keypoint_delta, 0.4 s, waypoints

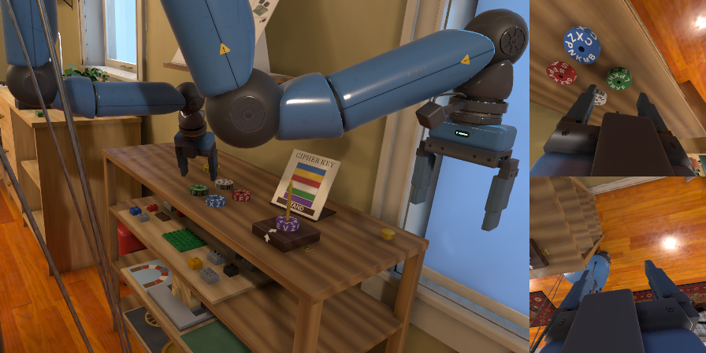R 283 193 523, 0 100 0, 63 0 -78, 94. L -153 338 1036, 8 94 33, -97 0 23, 75. Base. Camera 399, 2 31 95, 100 -8 0

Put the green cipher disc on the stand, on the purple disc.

L500539500500500500500500500 B500500500
